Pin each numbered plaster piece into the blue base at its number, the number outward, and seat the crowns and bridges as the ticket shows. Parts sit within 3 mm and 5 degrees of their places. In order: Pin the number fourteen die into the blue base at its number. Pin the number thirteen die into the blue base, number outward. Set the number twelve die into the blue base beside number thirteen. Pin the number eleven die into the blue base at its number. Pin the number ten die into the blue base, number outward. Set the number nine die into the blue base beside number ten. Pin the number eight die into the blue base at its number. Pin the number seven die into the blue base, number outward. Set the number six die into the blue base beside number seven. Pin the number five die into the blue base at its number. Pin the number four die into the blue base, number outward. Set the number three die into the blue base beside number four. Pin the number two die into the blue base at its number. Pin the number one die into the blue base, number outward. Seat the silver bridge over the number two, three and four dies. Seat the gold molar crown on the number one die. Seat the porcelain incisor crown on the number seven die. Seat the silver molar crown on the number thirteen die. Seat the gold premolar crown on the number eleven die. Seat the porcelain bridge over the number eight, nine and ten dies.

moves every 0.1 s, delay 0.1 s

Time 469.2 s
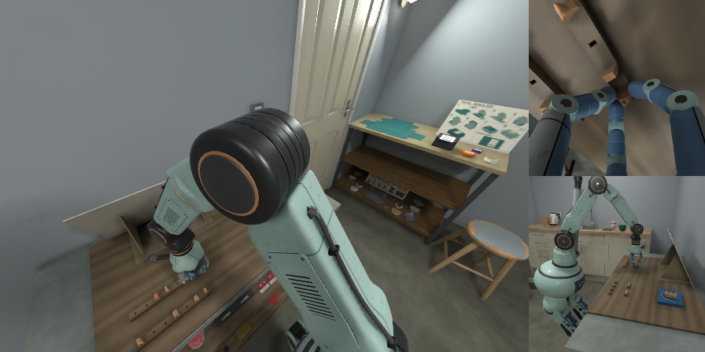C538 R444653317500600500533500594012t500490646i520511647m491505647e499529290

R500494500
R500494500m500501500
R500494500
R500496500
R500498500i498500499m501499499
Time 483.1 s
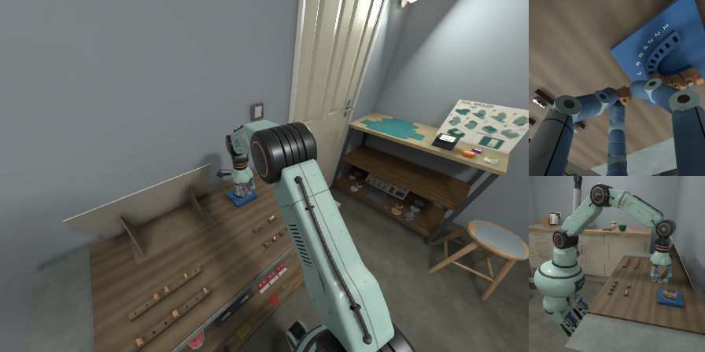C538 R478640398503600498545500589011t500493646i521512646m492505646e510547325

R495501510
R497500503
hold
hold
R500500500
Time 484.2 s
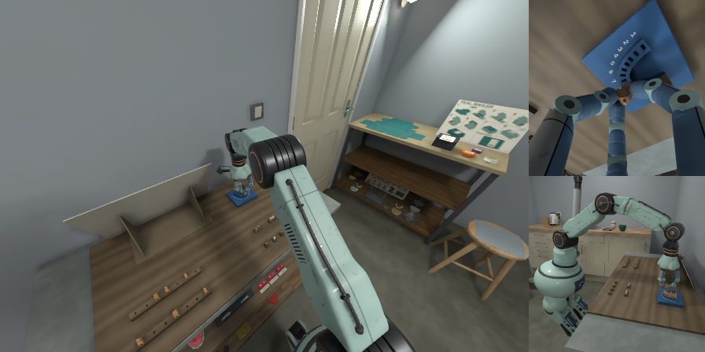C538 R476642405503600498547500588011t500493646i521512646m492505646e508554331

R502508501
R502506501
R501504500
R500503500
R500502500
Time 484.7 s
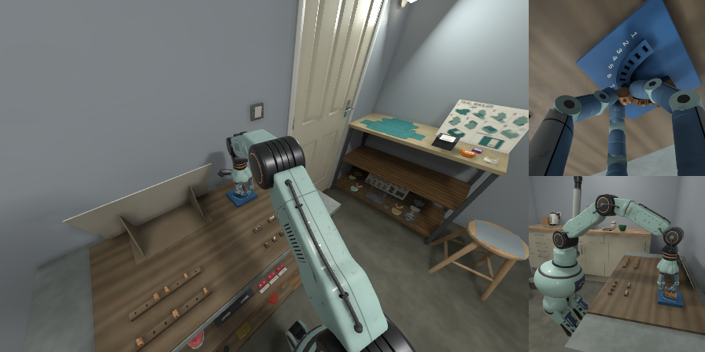C538 R476647405503600498547500588011t500493646i521512646m492505646e508556331

R500503500
R500503500
R500504500
R500504500
hold
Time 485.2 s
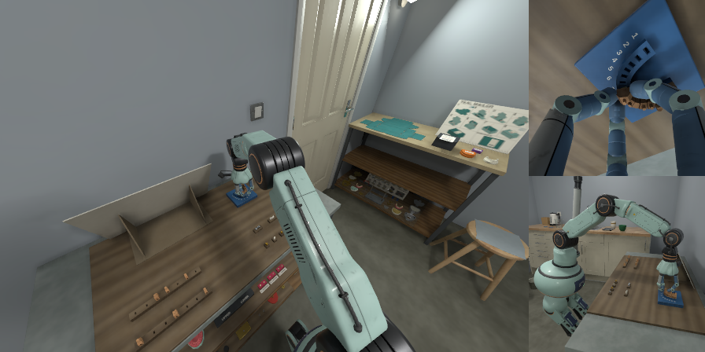C538 R476648405503600498547500588011t500493646i521512646m492505646e508556332

R500501500
hold
hold
Rt500501500m501499500
R500501500i499500500
Rt500499500i501501500m499501500
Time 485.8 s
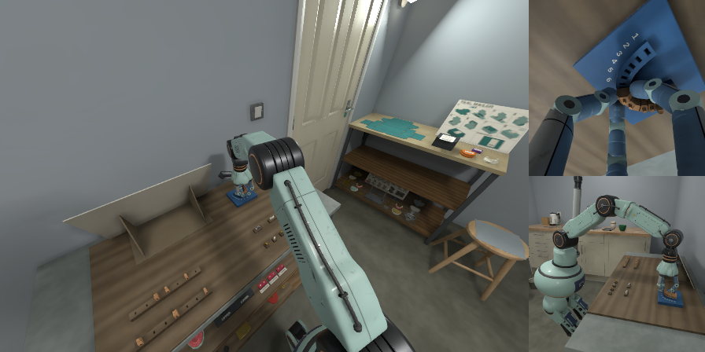C538 R476649405503600498547500588011t500492647i521512646m492505646e508556332

Rt500497500i503502500m497502500
Rt500494500i505502500m495503500
Rt500481500i512506500m485508500
Ri508504500
R500499500i502501500
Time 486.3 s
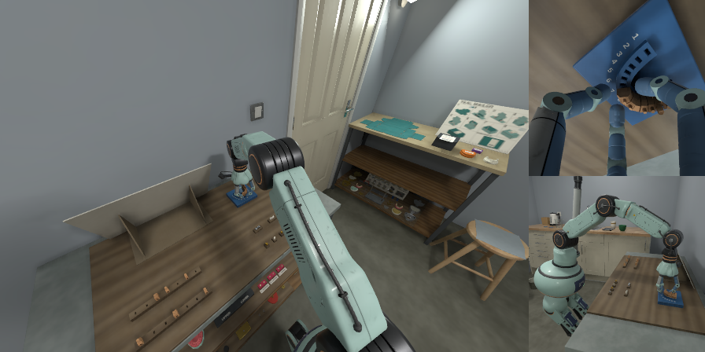C538 R476649405503600498547500588033t500479647i529516647m483510646e508557332

R500494500i496498500
R500488500i494496500
R502483498
R505480493
R506486479
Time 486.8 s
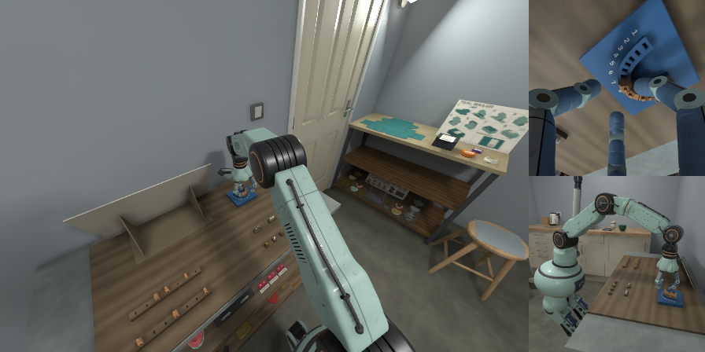C538 R477643404503600498547500588040t500472647i525514647m476514646e508554331

R504494464500499500500i499500500
R495498451500498500500
R486499441500497501500
R479499439500497501500
R474499440499498500500
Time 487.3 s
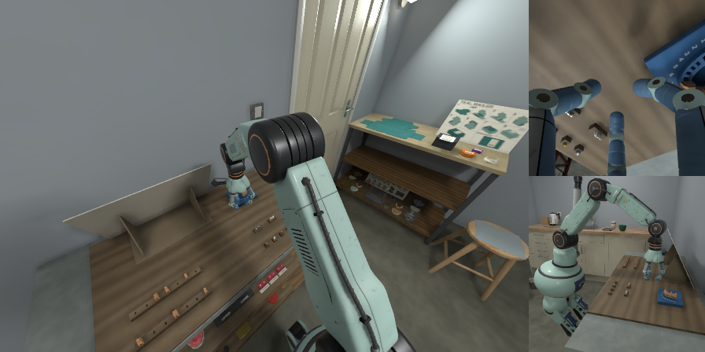C538 R474641380502600500544500590039t500472647i524514647m476514646e510538316

R470500440499498500500
R467500441499497500500
R467500443499497500500
R466500443500498501500
R465500444500498501500
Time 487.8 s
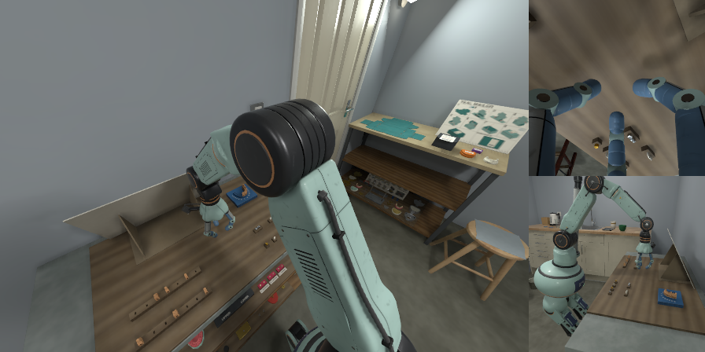C538 R457641348502600500540499592039t500472647i524514647m476514646e507528300

R463500444499497501500
R462500445499497501500
R463500446
R464501447500498501500
R467502452500498501500
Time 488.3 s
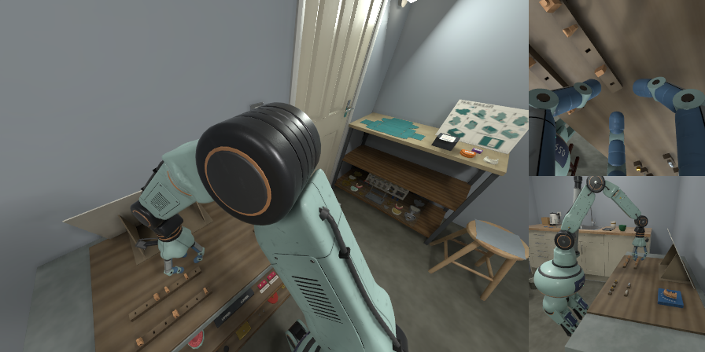C538 R437641317501600500536499593039t500472647i524514647m476514646e501527289

R475508465499498501500
R482515477
R491520489
R497523495
R500519499
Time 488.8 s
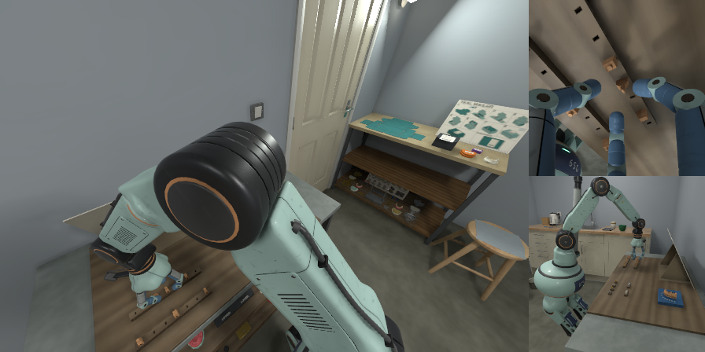C538 R427648302500600500533500594039t500472647i524514647m476514646e493530284

R500514501500500500500
R500508501
hold
hold
Rt500505500i496498500m503498500
Rm504498500
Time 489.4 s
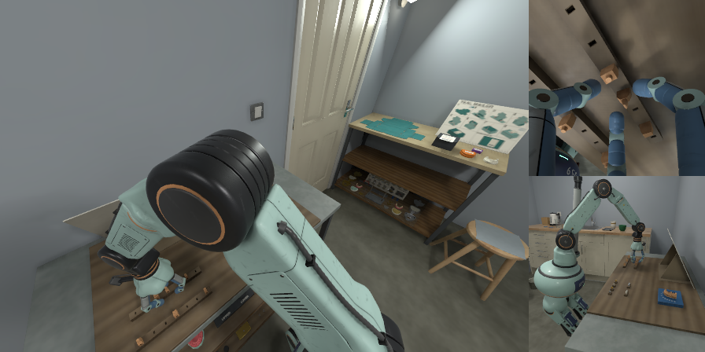C538 R427653302500600500533500594039t500473647i524514647m476514646e490533285

Rt500505500i496498500
Rt500505500i496498500m504498500
Rt500505500i496498500m504498500
Rt500505500i500500499
Rt500505500i501500500m504498500
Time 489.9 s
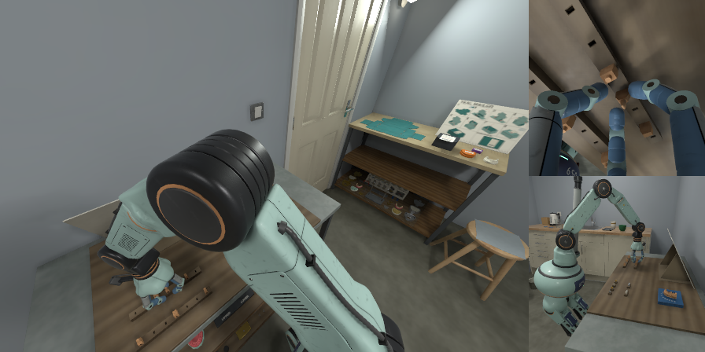C538 R427653302500600500533500594025t500481647i519511647m482510646e490533285

Rt500505500m504498500
Rt500505500m504498500
Rt500505500m504498500
Rt500505500m504498500
Rt500505500m504497500
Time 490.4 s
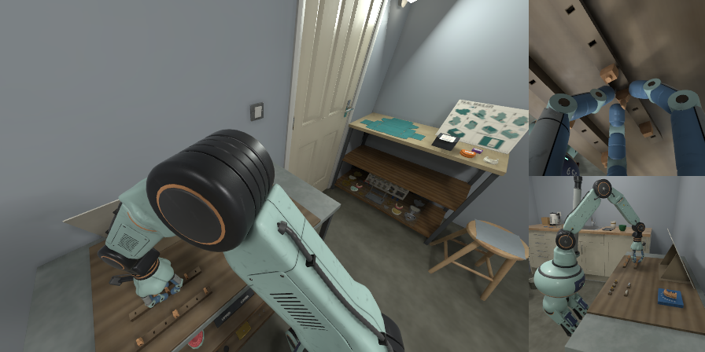C538 R427653302500600500533500594017t500489647i521512647m487508646e490533285

Rt500505500m504497500
Rt500500499m504497500
Rm504498500
Rm505498500
Rt500503500i497499499m502500499
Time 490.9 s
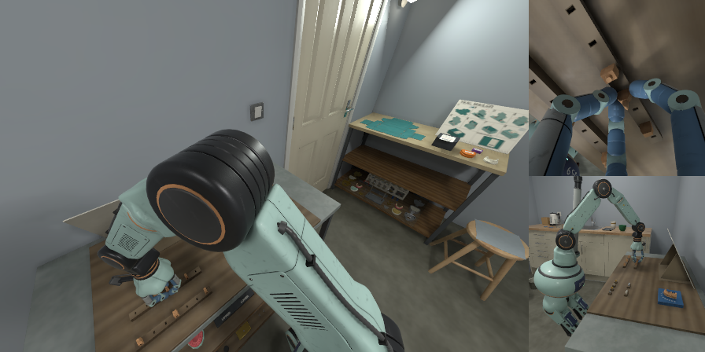C538 R427653302500600500533500594012t500491646i521512647m492504647e490533285

hold
hold
R500498500t500502499i498499499m501500499
R500496500
R500495500
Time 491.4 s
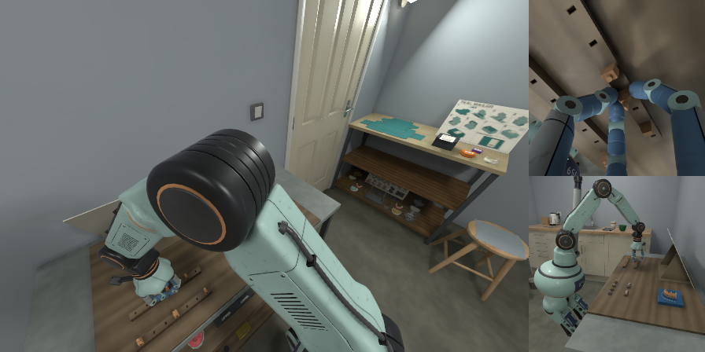C538 R427653302500600500533500594011t500492647i520512647m492505647e490533285

R500494500
R500494500
R500495500
R500497500
hold
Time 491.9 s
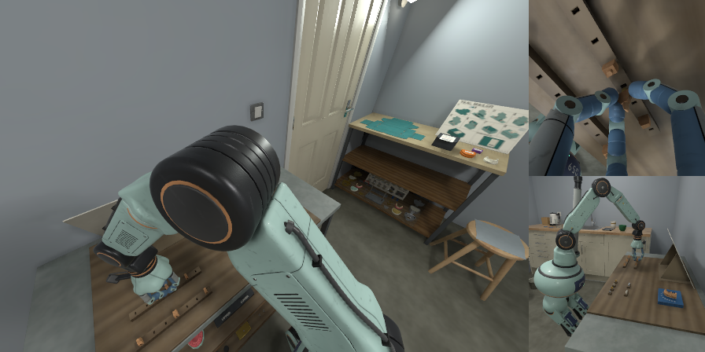C538 R427650302500600500533500594010t500493647i520512646m492505647e491532285

hold
R500492501
R502485503
R508480509500503500500
R515478518500506499500
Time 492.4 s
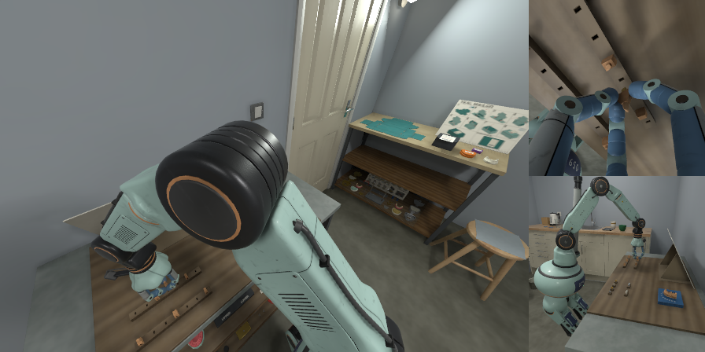C538 R428645303500600500534500594010t500493647i520512646m492505647e493530285

R525484532499509498500
R534493544499512498500
R539499550499515498500
R540500553500516498500
R539500554500515498500
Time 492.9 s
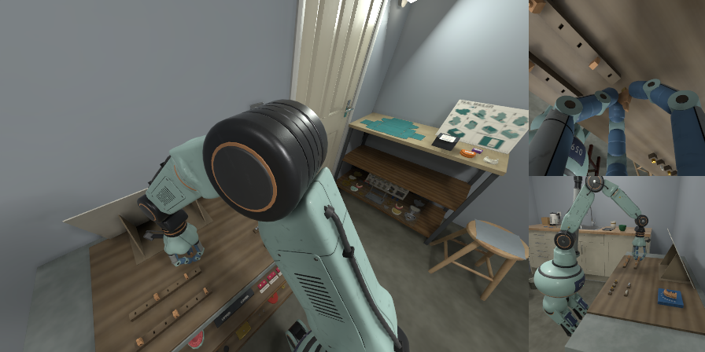C538 R445640324502600498554501584010t500493647i520512646m492505647e503526289

R539500556500515498500
R538501558500516497500
R536501558500516497500
R534501559501515497500
R532501560501515497500
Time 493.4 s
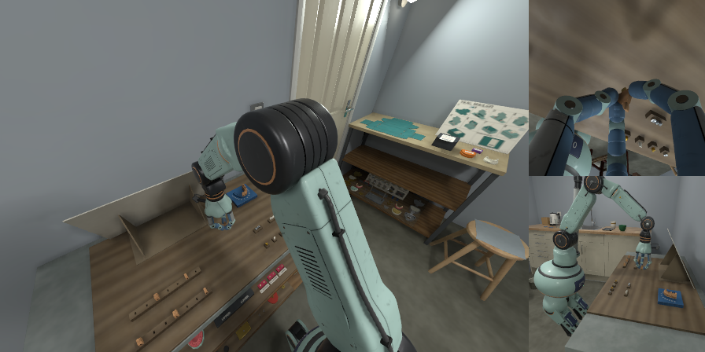C538 R465640355505600496576499565010t500493647i520512646m492505647e508529301

R528501562501516497500
R522501564501516497500
R513501566501515497500
R504501564501515497500
R491501553501513498500
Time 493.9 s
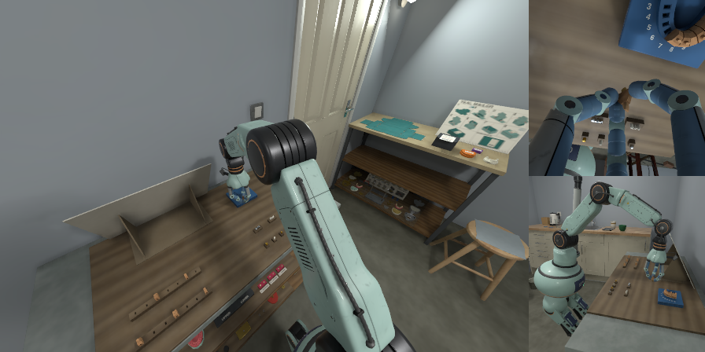C538 R477639390508599494592495540010t500493647i520512646m492505647e508542320

R482501539501510498500
R483501524501506498500
R489502510501503499500
R494501503
hold
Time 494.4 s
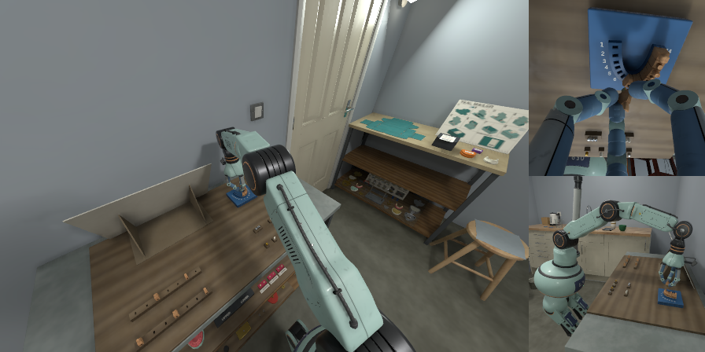C538 R471640405510599493596492527010t500493647i520512646m492505647e504562334

hold
hold
hold
R500503499501499500500
R500507499500498500500
R500510499500498500500
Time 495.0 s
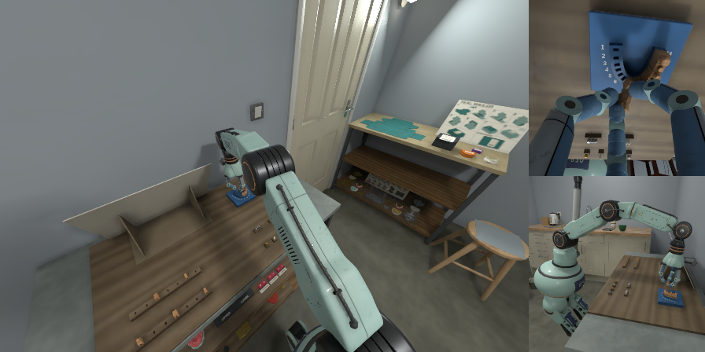C538 R471641405510599494596492528010t500493647i520512646m492505647e503562333

R500511500
R501509500
R502508500
R502506500
R501504500
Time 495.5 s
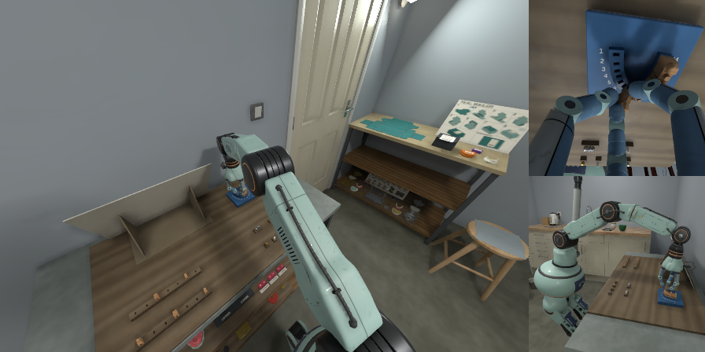C538 R471646405510599494595492529010t500493647i520512646m492505647e503563334

R501503500
R500503500
R500503500
R500503500
R500504500
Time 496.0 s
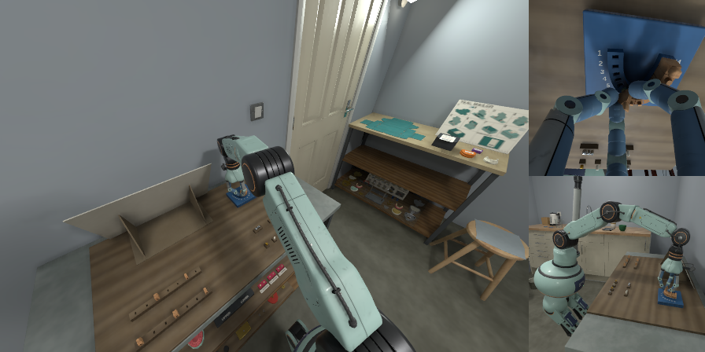C538 R472647405510599494595492529010t500493647i520512646m492505647e503563334

R500504500
R500503500
hold
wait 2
Rt500499500m500500499
R500501500t500491501i501501500m494504500
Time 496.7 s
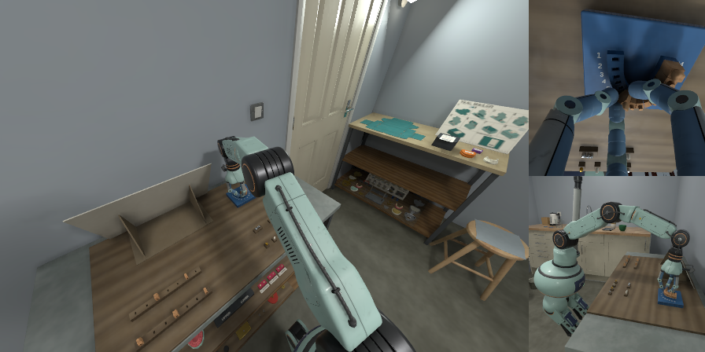C538 R472649405510599494595492529010t500493647i520512646m492505647e503564334

Rt500482500i504502500m487508500
Rt500482500m486508500
hold
Ri502501500
Rt500498500
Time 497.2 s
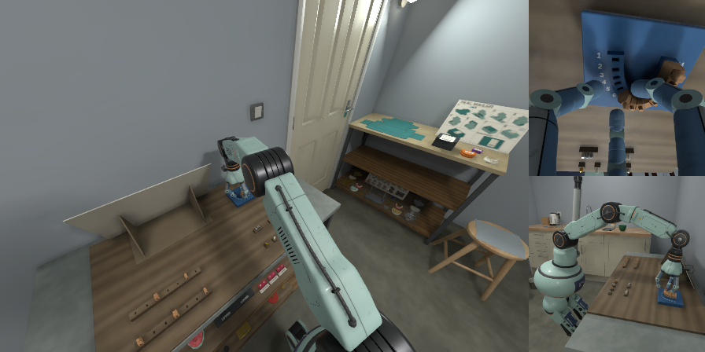C538 R472649405510599494595492529035t500474647i523513646m478513646e503564334

Ri502501501
R500495500i502502501
R500489500i502502501
R502484499i501501500
R505482495499499500500
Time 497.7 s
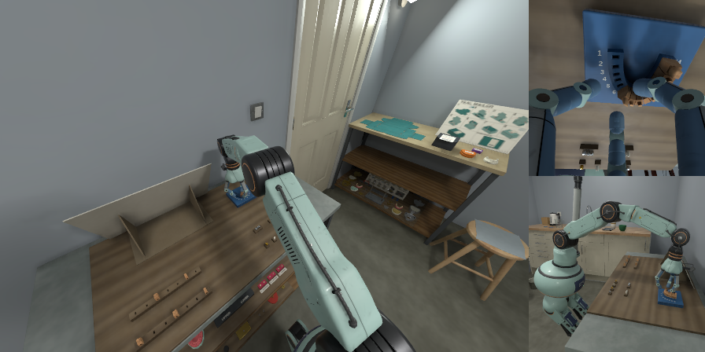C538 R472647405510599494595492529040t500472647i525515647m476514647e503563334

R509485483499496501500i499499500
R512492469500494501500
R509497453500491501500
R500499441499489502500
R490499437499488502500
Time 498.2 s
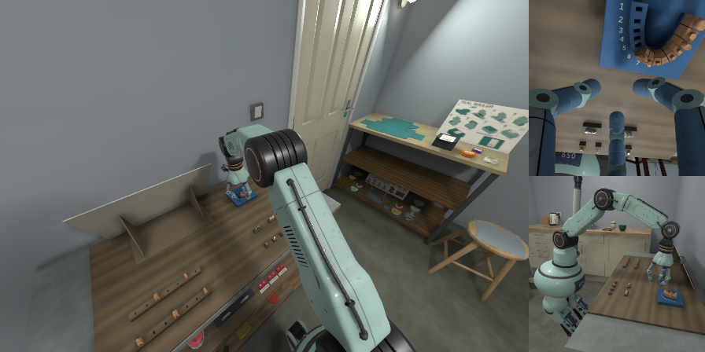C538 R476641392509599495592494538039t500472647i524514647m476514647e507547324

R484499437499488501500
R480499437499488501500
R478499438499488502500
R475500438499488502500
R473500439499488502500
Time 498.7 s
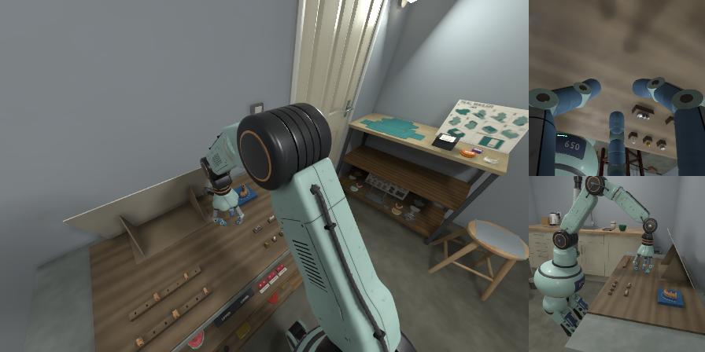C538 R467641357507600496581496558039t500472647i524514647m476514647e508530303

R472500441499488502500
R471500441499488502500
R471500442500488502500
R469499442500488502500
R468499441499488502500
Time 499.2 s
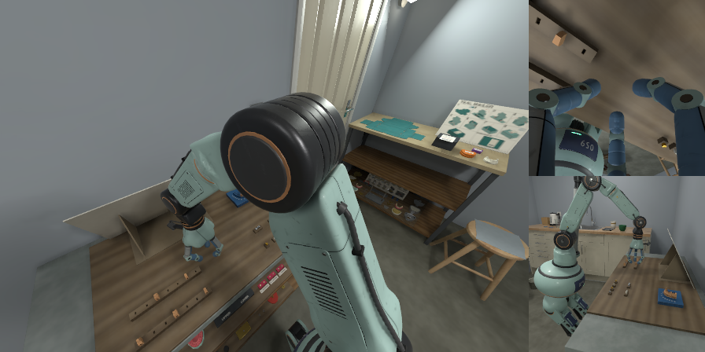C538 R452641324504600498566498575039t500472647i524514647m476514647e507524289

R468500443499488502500
R467500442499488502500
R466500442500488502500
R468501445500488502500
R469502448500489502500
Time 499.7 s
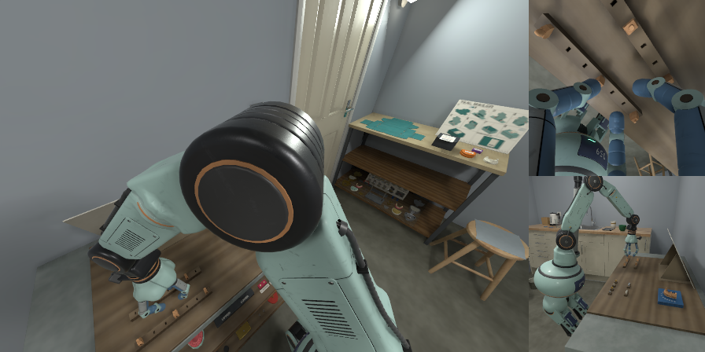C538 R435641292502600500547499589039t500472647i524514647m476514647e501524280

R476507460499492501500
R482514472499494501500
R490519486
R496523494
R500520499
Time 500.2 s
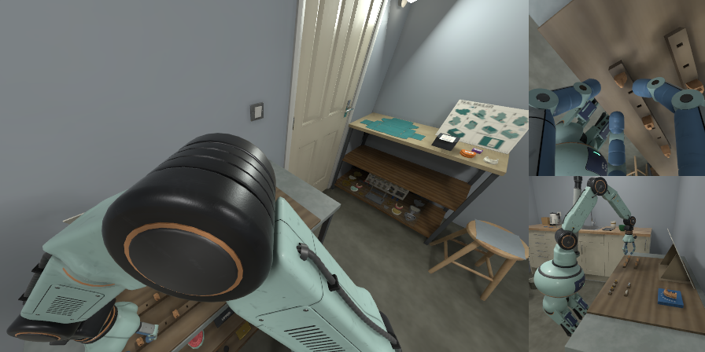C538 R423646273500600500534499594039t500472647i524514647m476514647e491529274

R500515501
R500508501
R500503500
hold
R500500500
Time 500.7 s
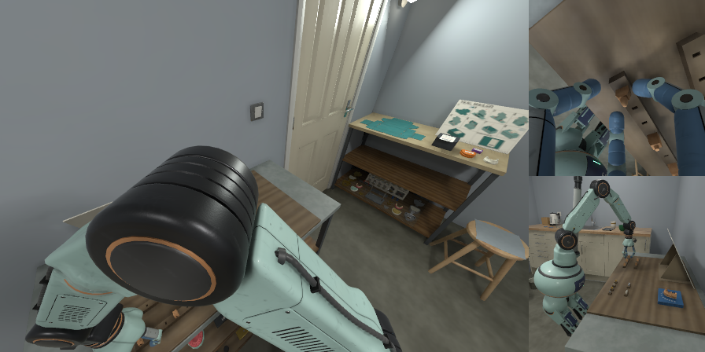C538 R423653272500600500534500594039t500472647i524514647m476514647e487532274

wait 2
R499500499t500503500i497498500m502499500
Rt500506500i495497500m504498500
Ri495497500
Rt500506500i495497500m504498500
Rt500506500i499500499m504498500
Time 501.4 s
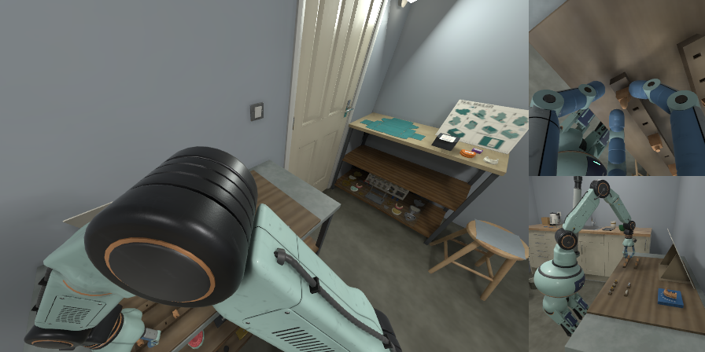C538 R423653272500600500534500594030t500478647i520512647m480512647e487532274

R500500500t500506500i500500499m504498500
Rt500506500m504497500
Rt500506500m504497500
Rt500506500m504497500
Rt500506500m505498500
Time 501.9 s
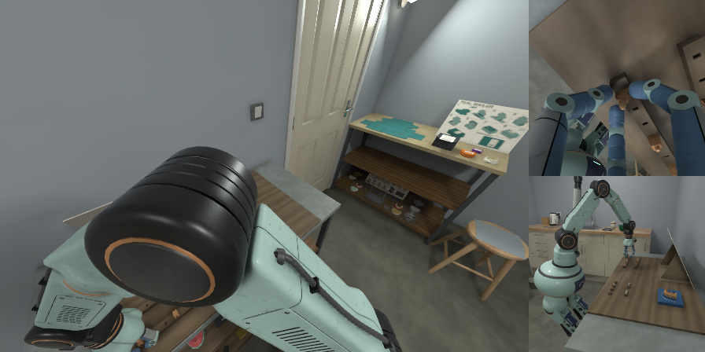C538 R423653272500600500534500594019t500487647i520512647m485508647e487532274

Rt500506500m505498500
Rt500502500m505497500
Rt500500499m505497500
Rt500499499m505497500
Rt500503499i498499500m502499499
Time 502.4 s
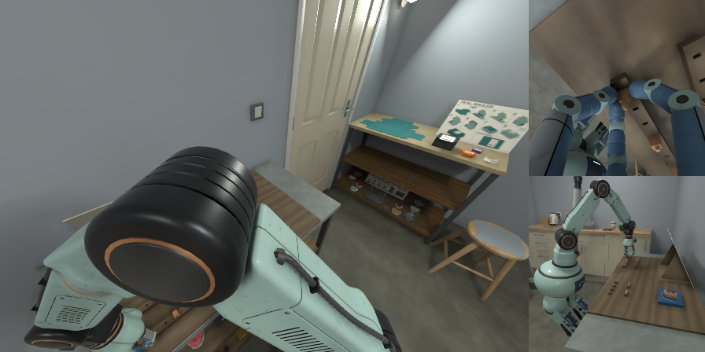C538 R423653272500600500534500594012t500491647i520512647m491505647e487532274

Ri498499499
hold
hold
hold
R500498501
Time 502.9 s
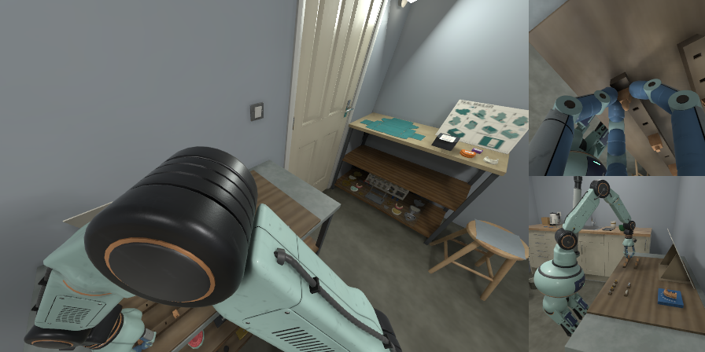C538 R423653272500600500534500594011t500492647i520512647m492504647e487532274

R500497501
R500495500
R500493500
R500493500
R500495500
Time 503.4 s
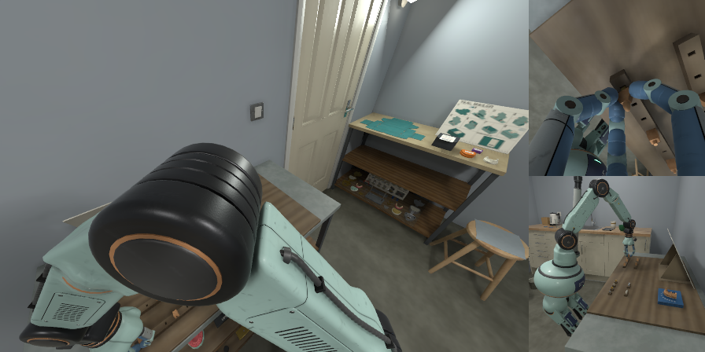C538 R423651272500600500534500594010t500493647i520512646m492505647e488531274

R500497500
hold
hold
R500493500
R501485502
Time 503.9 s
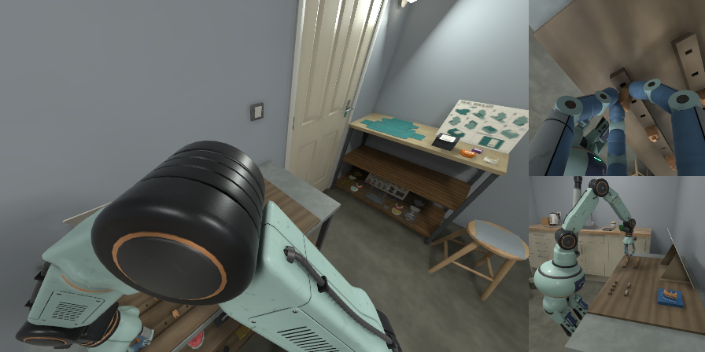C538 R423649272500600500534500594010t500493647i520512646m492505647e489531274

R506480509500502500500
R513480519500505499500
R521486532499509499500
R529493543499513499500
R534498552499515499500
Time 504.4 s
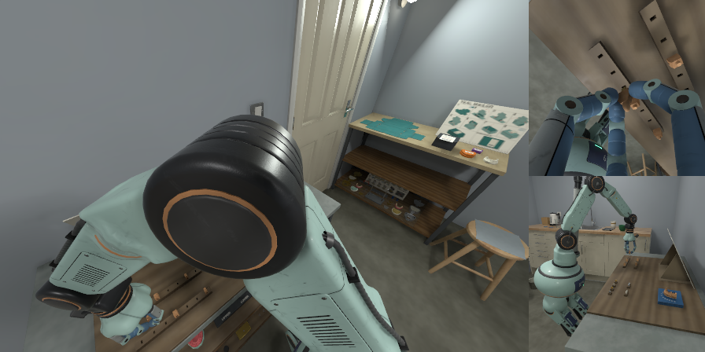C538 R430640283500600499543501590010t500493647i520512646m492505647e497526276

R535500555500516498500
R534500556500516497500
R534500558500516498500
R533501557500516498500
R531501557500516498500
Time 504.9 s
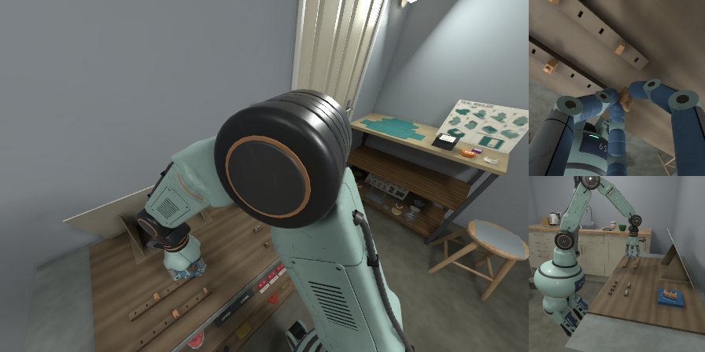C538 R449640314502600497568501573010t500493647i520512646m492505647e507523285

R530500560500516497500
R528500561501516497500
R526501561501516497500
R525501562501516497500
R522501564501516498500
